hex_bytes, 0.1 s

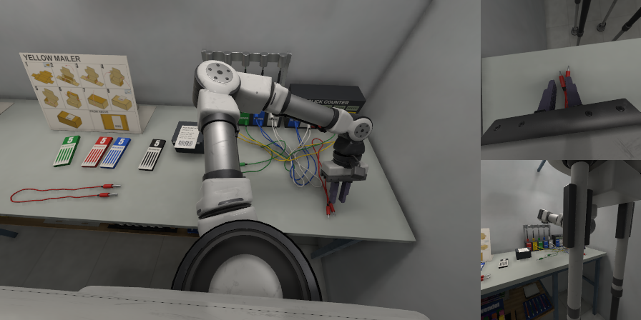R 301 525 233, 3 86 -50, -100 0 -6, 19. Base. Head 4 54. Camera 585, 0 81 59, 100 0 0

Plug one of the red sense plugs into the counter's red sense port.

8667F987380D8027F0CBE800800800800800
